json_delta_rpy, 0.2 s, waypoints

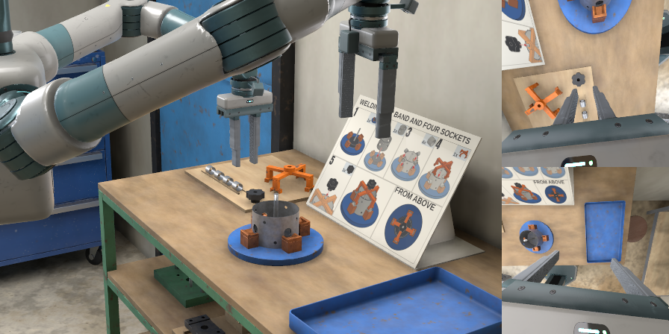R 642 -318 363, 0 0 -100, 0 -100 0, 128. L 627 249 117, 0 0 -100, -99 -16 0, 37. Camera -34 -1571 751, 33 89 -32, 94 -35 0

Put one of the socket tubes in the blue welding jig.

{"right": {"position": {"x": -0.1, "y": -0.8, "z": 0.0}}, "left": {"position": {"x": 7.5, "y": 77.9, "z": -48.4}, "rotation": {"roll": 0.6, "pitch": 0.2, "yaw": 0.0}}}
